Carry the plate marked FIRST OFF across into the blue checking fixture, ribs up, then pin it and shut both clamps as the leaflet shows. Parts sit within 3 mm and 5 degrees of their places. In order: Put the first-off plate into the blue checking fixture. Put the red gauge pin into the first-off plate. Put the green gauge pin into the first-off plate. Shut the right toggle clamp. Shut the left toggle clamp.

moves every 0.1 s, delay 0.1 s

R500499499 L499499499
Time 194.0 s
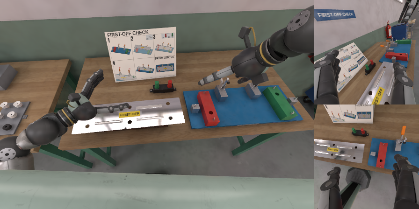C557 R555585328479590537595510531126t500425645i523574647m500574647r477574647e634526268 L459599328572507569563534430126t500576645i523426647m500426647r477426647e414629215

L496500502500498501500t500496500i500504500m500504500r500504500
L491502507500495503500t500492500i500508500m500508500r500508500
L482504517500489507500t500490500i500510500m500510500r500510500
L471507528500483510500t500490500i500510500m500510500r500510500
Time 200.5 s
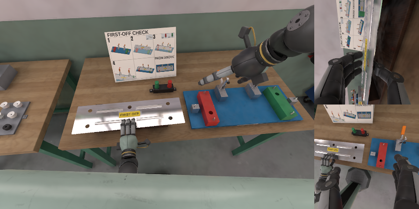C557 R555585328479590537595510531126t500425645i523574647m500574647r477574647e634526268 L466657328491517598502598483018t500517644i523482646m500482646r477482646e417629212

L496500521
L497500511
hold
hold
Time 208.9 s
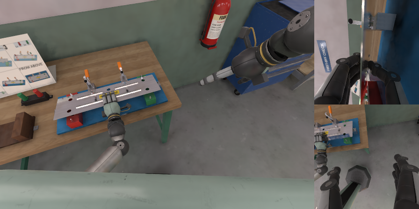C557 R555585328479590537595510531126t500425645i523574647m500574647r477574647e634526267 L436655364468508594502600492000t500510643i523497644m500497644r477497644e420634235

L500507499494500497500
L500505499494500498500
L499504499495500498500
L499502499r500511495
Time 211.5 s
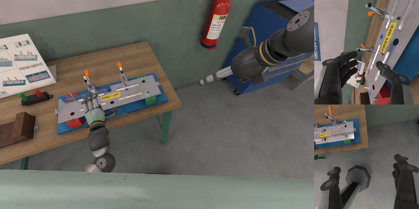C557 R555585328479590537595510531126t500425645i523574647m500574647r477574647e634526268 L423638345464524590531594488044t500532645i523470646m500470646r477470646e408627218

L463492517502490483500
L462492516502490483500
L462493515501491483500
L462494515501491483500
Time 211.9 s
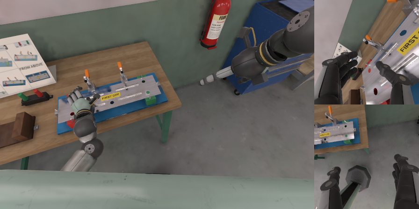C557 R555585328479590537595510531126t500425645i523574647m500574647r477574647e634526268 L407635352459532585556583495044t500532645i523470646m500470646r477470646e403627225

L462496514500490483500
L462497513499490483500
L462498513498491484500
L462498512498491484500
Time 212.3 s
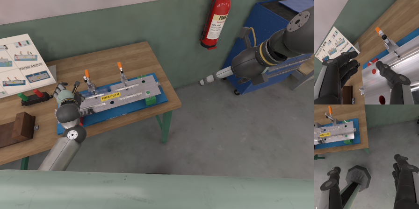C557 R555585328479590537595510531126t500425645i523574647m500574647r477574647e634526268 L390634359456545578574567504044t500532645i523470646m500470646r477470646e398625230

L461499510497491483500
L461500509497491483500
L461502508496491483500
L462503508496491483500
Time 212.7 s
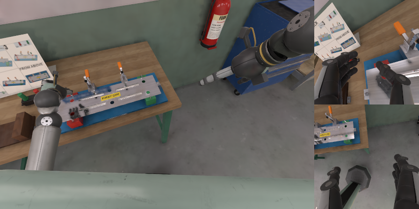C557 R555585328479590537595510531126t500425645i523574647m500574647r477574647e634526268 L373635364458559569587547512044t500532645i523470646m500470646r477470646e411631240

L462502509496491483500
L462502509496492483500
L461502508496492484500
L460502508496491484500
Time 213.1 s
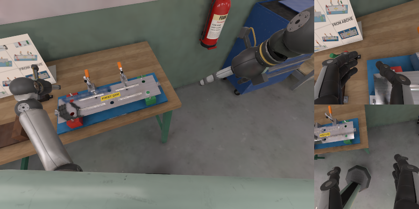C557 R555585328479590537595510531126t500425645i523574647m500574647r477574647e634526267 L357637368467573560594525522044t500532645i523470646m500470646r477470646e423630266

L457505508495491484500
L455509508494492485500
L456514506492494488500
L459517504492496491500
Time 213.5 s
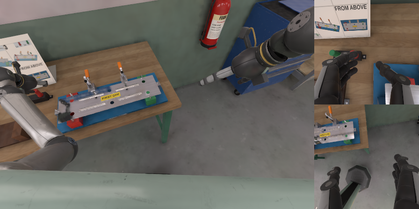C557 R555585328479590537595510531126t500425645i523574647m500574647r477574647e634526267 L339642372478584549595507531044t500532645i523470646m500470646r477470646e412618283

L469516501493497495500
L481511500495499498500
L490505499
L497500499
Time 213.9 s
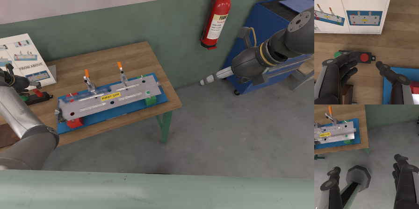C557 R555585328479590537595510531126t500425645i523574647m500574647r477574647e635526267 L329648373482589542595504532044t500532645i523470646m500470646r477470646e403611286

hold
L501500499
hold
L500499499
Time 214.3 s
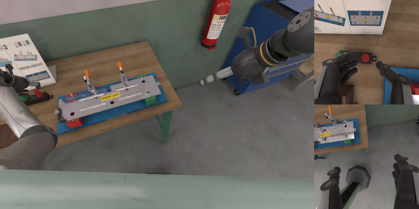C557 R555585328479590537595510531126t500425645i523574647m500574647r477574647e634526267 L329648373482589542595504532044t500532645i523470646m500470646r477470646e402611286

hold
hold
L502498499
hold
hold
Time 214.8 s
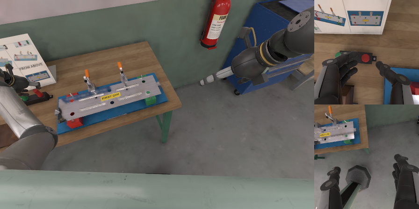C557 R555585328479590537595510531126t500425645i523574647m500574647r477574647e634526267 L329648373481589542595505532044t500532645i523470646m500470646r477470646e403611286

hold
L500503501t500497500i500503500m500503500r500503500
L499509502t500493500i500507500m500507500r500507500
L498516505t500490500i500510500m500510500r500510500
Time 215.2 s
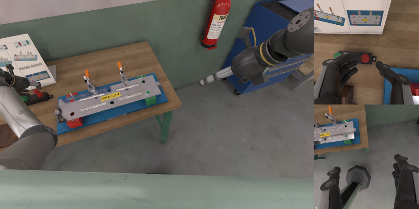C557 R555585328479590537595510531126t500425645i523574647m500574647r477574647e634526267 L329650374482589542595504532039t500529645i523473646m500473646r477473646e402611286

L497521506t500488500i500511500m500511500r500511500e490495500
L497518505500500500500
L499512502t500494498i500502499m500503499r500502499
L501505501500500500500i500500499r500500499
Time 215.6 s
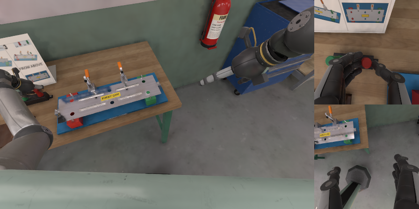C557 R555585328479590537595510531126t500425645i523574647m500574647r477574647e635526267 L328657376482589542595504532021t500519645i523482646m500481647r477483646e400609286

Lt500493498i500504499m500506498r500504499
Lm500508498
Lt500494498i500505499m500509498
L500496499t500494498m500510498r500503500
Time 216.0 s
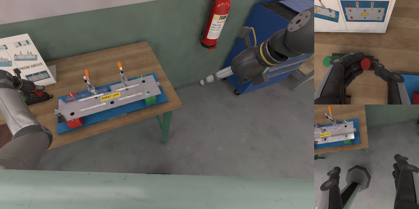C557 R555585328479590537595510531126t500425645i523574647m500574647r477574647e634526267 L328658376482589541595504532020t500517644i523486645m500479647r477486645e399609286

L500491499t500493498
L500482500t500492498i500502500m500511497
L501473499t500491497i500502500m500512496r500502499
L502464498502500501500t500490496i500503499m500513496r500503499
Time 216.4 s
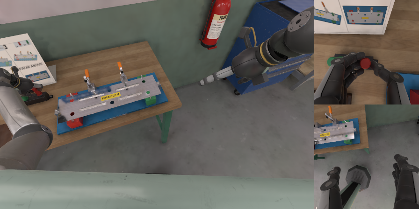C557 R555585328479590537595510531126t500425645i523574647m500574647r477574647e635526267 L328652376482589542595504532019t500516644i523488645m500479647r477488645e400609287

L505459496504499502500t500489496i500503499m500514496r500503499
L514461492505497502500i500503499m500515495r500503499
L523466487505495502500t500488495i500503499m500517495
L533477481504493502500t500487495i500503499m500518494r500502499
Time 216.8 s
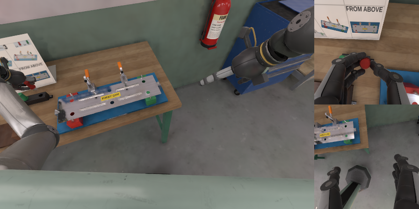C557 R555585328479590537595510531126t500425645i523574647m500574647r477574647e635526267 L333636373477585547593505537018t500515644i523490644m500479647r477491644e407613286

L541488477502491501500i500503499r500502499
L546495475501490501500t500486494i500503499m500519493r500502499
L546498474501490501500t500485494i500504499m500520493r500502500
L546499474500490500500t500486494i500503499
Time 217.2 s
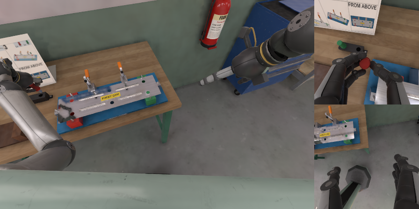C557 R555585328479590537595510531126t500425645i523574647m500574647r477574647e634526267 L350632363469583545587506549008t500511642i523492644m500485646r477493643e416625273

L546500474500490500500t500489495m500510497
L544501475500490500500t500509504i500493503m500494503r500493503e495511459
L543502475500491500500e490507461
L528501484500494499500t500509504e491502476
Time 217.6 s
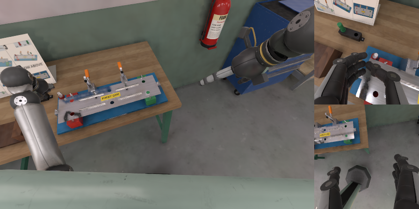C557 R555585328479590537595510531126t500425645i523574647m500574647r477574647e634526268 L369632352462583541579506561004t500510643i523489646m500488646r477489646e414631255

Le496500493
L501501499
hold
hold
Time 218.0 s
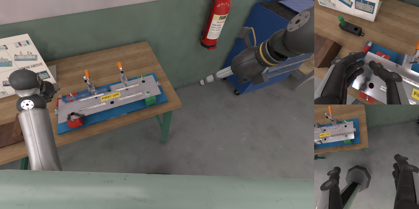C557 R555585328479590537595510531126t500425645i523574647m500574647r477574647e634526268 L372632351462583540578505563010t500514645i523487646m500487646r477487646e413631253

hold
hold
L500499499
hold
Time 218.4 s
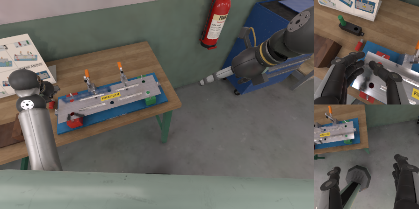C557 R555585328479590537595510531126t500425645i523574647m500574647r477574647e634526268 L372632351462584540578505563010t500515645i523487646m500487646r477487646e413631253

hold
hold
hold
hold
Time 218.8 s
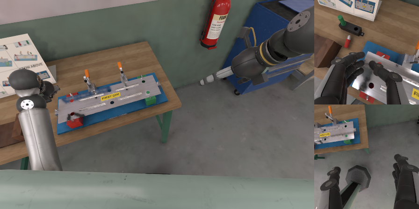C557 R555585328479590537595510531126t500425645i523574647m500574647r477574647e634526268 L372632351462584540578505563010t500515645i523487646m500487646r477487646e413631253

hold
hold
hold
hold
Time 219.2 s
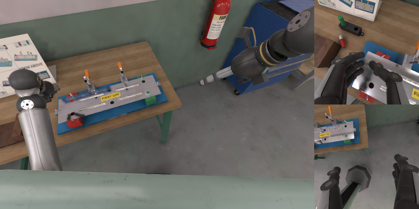C557 R555585328479590537595510531126t500425645i523574647m500574647r477574647e634526268 L372632351462584540578505563010t500515645i523487646m500487646r477487646e413631253

L496499499498505502500t500503500i500497500m500497500r500497500
L491499499495511505500t500506500i500494500m500494500r500494500
L484500499491519509500t500509500i500491500m500491500r500491500
L477501500488527513500t500511500i500489500m500489500r500489500
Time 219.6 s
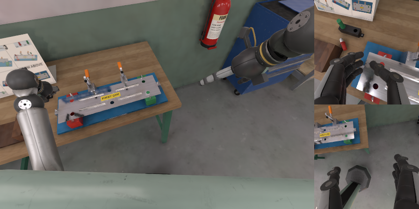C557 R555585328479590537595510531126t500425645i523574647m500574647r477574647e634526268 L368632351462584540586516549020t500519645i523482646m500482646r477482646e415631255

L474501500485532514500t500512500i500489500m500489500r500488500
L473501500484534515500t500511500i500490500m500490500r500490500
L473502500484535515500
L473504499483535515500
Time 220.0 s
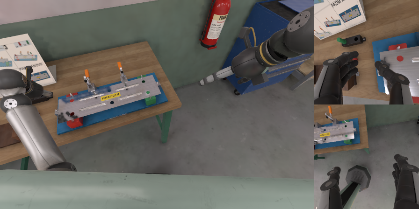C557 R555585328479590537595510531126t500425645i523574647m500574647r477574647e634526268 L357633351463584539591541497044t500531645i523470646m500470646r477470646e418630263

L474504499483535515500i500499500
L475504500484535514500
L476505500484535514500
L476506500483535514500
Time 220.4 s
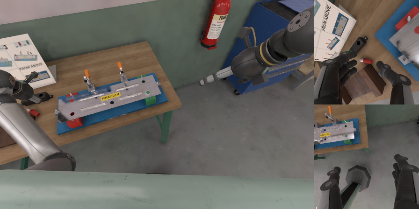C557 R555585328479590537595510531126t500425645i523574647m500574647r477574647e634526267 L346636352465586538564551443047t500533645i523469646m500468646r477469646e414626269

L476507499483536513500
L477507499484536512500
L478508500484536511500
L479510500484535510500e470481507
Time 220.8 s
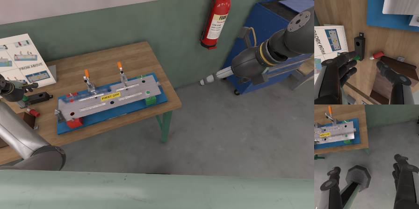C557 R555585328479590537595510531126t500425645i523574647m500574647r477574647e634526267 L336640352468588534514540410047t500533645i523469646m500468646r477469646e405621273

L480511500484536509500
L481512499484537508500
L481514500484537507500
L482516501485536506500
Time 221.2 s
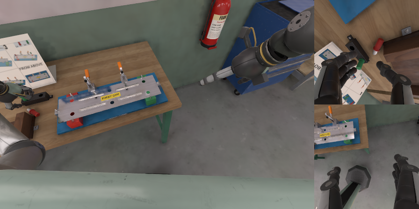C557 R555585328479590537595510531126t500425645i523574647m500574647r477574647e635526267 L328646353473592529459516410047t500533645i523469646m500468646r477469646e391611274

L483519501485536504500
L485520500486533502500
L489516498490524500500
L494511498494514499500
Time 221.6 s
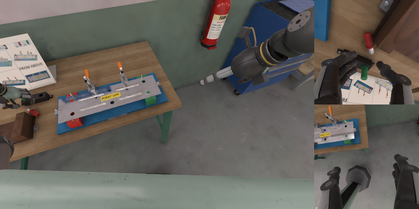C557 R555585328479590537595510531126t500425645i523574647m500574647r477574647e635526267 L321655353482596520422498438047t500533645i523469646m500468646r477469646e378598275

L498505499497507500500
L500501499
hold
hold
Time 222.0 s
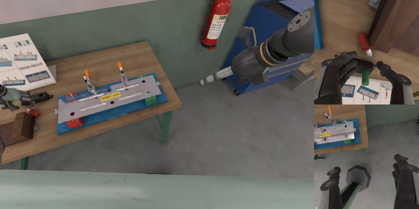C557 R555585328479590537595510531126t500425645i523574647m500574647r477574647e635526267 L320657353483597518418496443047t500533645i523469646m500468646r477469646e377595276

hold
L501505499501500499500
L501512499
L501518498501500498500
L502521498501500498500
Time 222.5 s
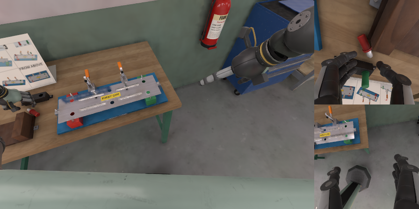C557 R555585328479590537595510531126t500425645i523574647m500574647r477574647e635526267 L320660353484597519418498443047t500533645i523469646m500468646r477469646e377596276

L501519498
L501515498501500500500
L501509498
L502505499
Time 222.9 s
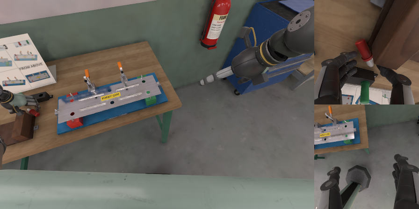C557 R555585328479590537595510531126t500425645i523574647m500574647r477574647e635526267 L321669353486597520418500443047t500533645i523469646m500468646r477469646e377597275

L501501500
L501500499
L501499499
hold
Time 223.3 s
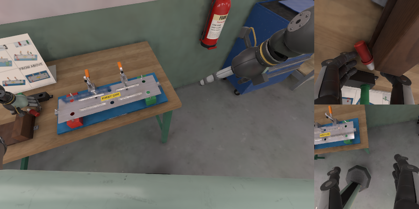C557 R555585328479590537595510531126t500425645i523574647m500574647r477574647e635526267 L321670353486597520418500443047t500533645i523469646m500468646r477469646e377597275

hold
L502498500t500498500i500502500m500501500r500501500
L504498500t500495500i500505500m500505500r500505500
L505498501t500492500i500508500m500508500r500508500
L505498502t500489500i500510500m500511500r500511500
L506498503t500488500i500511500m500511500r500511500
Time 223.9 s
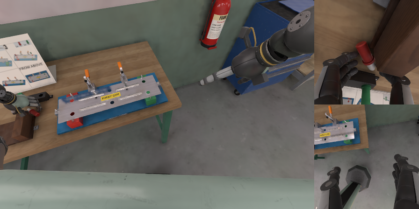C557 R555585328479590537595510531126t500425645i523574647m500574647r477574647e635526267 L322670354486597520418500443037t500528645i523474646m500474646r477474646e378597275

L507499503t500494498i500503499m500503499r500503499
L506499502t500484494i500507498m500506498r500506498
L506499502t500478489i500510496m500509496r500509496
L506498503t500486494i500507497m500506498r500506498
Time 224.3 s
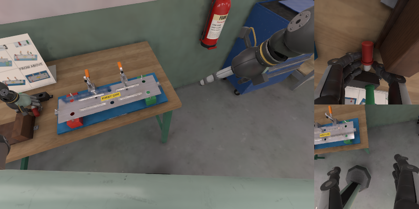C557 R555585328479590537595510531126t500425645i523574647m500574647r477574647e635526267 L324670355486597520418500443017t500516642i523481646m500482645r477483645e379598276

L507498503t500488496i500512497m500510498r500506499
L507497502t500488496i500513496m500512497
L509497501500498499500i500514496r500505499
L510498501499497499500t500486495m500512496r500505499
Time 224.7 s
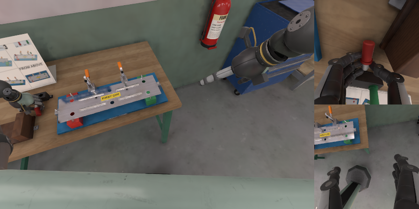C557 R555585328479590537595510531126t500425645i523574647m500574647r477574647e635526267 L327670357486597520418500442015t500515642i523482646m500482646r477487644e380600276

L512498502499497499500t500487495i500511496m500510497r500503499
L512497502499497499500t500489496i500510497m500509497r500501500
L512498502499497499500t500490496i500509497m500508497
L512498502500497500500t500492497i500508498m500507498r500499501
